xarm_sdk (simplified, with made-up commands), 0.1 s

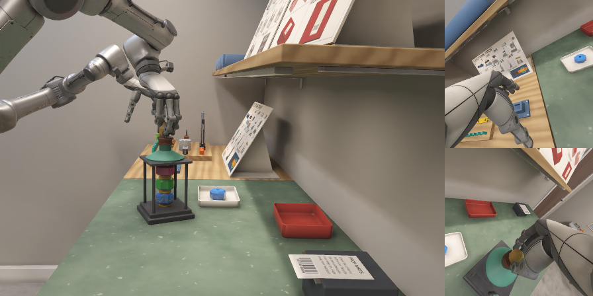R 583 -137 232, -1 0 -100, 26 -96 0, 23, tips 15 28 134, 26 68 135, 6 67 135, -11 44 66. L 603 250 215, 0 0 -100, -100 -1 0, 104, tips 9 10 133, 25 -112 135, 6 -113 135, -11 -113 131. Base. Camera 353 -1077 360, 38 91 -18, 93 -38 3
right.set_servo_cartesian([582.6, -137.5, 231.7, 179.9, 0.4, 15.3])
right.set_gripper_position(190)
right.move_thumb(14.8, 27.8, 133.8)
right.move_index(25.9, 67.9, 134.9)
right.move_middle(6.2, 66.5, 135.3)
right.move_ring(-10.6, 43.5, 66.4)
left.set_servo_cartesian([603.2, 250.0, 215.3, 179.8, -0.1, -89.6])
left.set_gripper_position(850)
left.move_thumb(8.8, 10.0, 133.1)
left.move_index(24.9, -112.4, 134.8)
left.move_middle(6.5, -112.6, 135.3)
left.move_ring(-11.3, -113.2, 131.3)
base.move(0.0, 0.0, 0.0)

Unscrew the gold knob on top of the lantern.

right.set_servo_cartesian([583.5, -137.3, 233.0, 179.9, -0.2, 39.8])
right.set_gripper_position(71)
right.move_thumb(15.8, 48.7, 127.8)
right.move_index(24.4, 58.7, 131.4)
right.move_middle(6.0, 55.1, 130.6)
right.move_ring(-10.6, 44.5, 63.4)
left.set_servo_cartesian([603.1, 250.0, 215.5, 179.8, 0.0, -89.5])
